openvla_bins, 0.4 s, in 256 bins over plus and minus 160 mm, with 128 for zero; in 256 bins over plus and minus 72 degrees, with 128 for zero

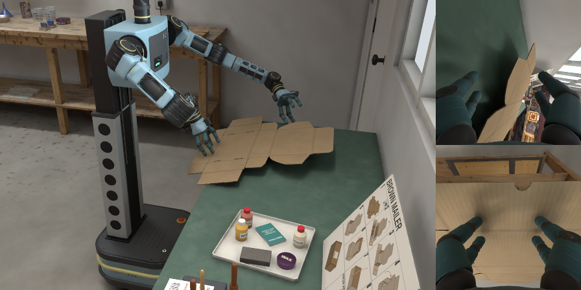R -28 7 1846, 48 83 28, 26 -44 86, 81, tips 18 -48 131, 19 49 131, -19 48 131, -19 -49 131. L 342 -146 1966, 34 75 -56, 15 -63 -76, 92, tips 19 54 131, 19 -54 131, -19 -54 131, -19 54 131. Base. Camera 1619, 1 -89 -46

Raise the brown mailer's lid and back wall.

128 128 128 128 128 128 185 128 128 128 128 128 128 128 128 128 128 128 128 131 156 86 126 128 127 211 128 128 128 128 128 128 128 128 128 128 128 128 128 128 128
